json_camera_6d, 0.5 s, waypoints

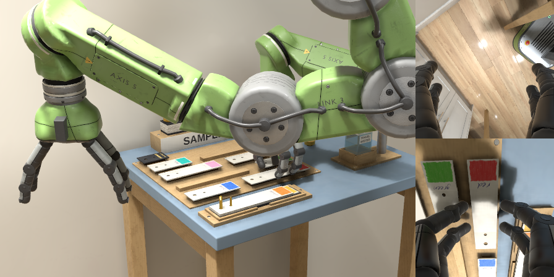R 148 58 1296, 3 94 33, 50 27 -82, 44, tips 18 -30 147, 18 30 147, -18 30 147, -18 -30 147. L -201 78 927, 1 91 41, 100 0 -2, 126, tips 18 74 147, 18 -74 147, -18 -74 147, -18 74 147. Base. Camera 1368, -3 -94 -34
{"right": {"position": [0.148, 0.058, 1.296], "rotation": [0.866, -0.193, 0.462, 0.500, 0.275, -0.821], "gripper": 0.044, "thumb": [0.018, -0.030, 0.147], "index": [0.018, 0.030, 0.147], "middle": [-0.018, 0.030, 0.147], "ring": [-0.018, -0.030, 0.147]}, "left": {"position": [-0.201, 0.078, 0.927], "rotation": [0.021, -0.414, 0.910, 1.000, 0.000, -0.023], "gripper": 0.126, "thumb": [0.018, 0.074, 0.147], "index": [0.018, -0.074, 0.147], "middle": [-0.018, -0.074, 0.147], "ring": [-0.018, 0.074, 0.147]}, "base": [0.000, 0.000, 0.000]}

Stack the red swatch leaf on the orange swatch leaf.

{"right": {"position": [0.148, 0.068, 1.299], "rotation": [0.868, -0.190, 0.460, 0.497, 0.279, -0.822], "gripper": 0.039, "thumb": [0.018, -0.028, 0.147], "index": [0.018, 0.027, 0.147], "middle": [-0.018, 0.027, 0.147], "ring": [-0.018, -0.027, 0.147]}, "left": {"position": [-0.201, 0.079, 0.927], "rotation": [0.021, -0.414, 0.910, 1.000, 0.001, -0.023], "gripper": 0.126, "thumb": [0.018, 0.074, 0.147], "index": [0.018, -0.074, 0.147], "middle": [-0.018, -0.074, 0.147], "ring": [-0.018, 0.074, 0.147]}, "base": [0.000, 0.000, 0.000]}
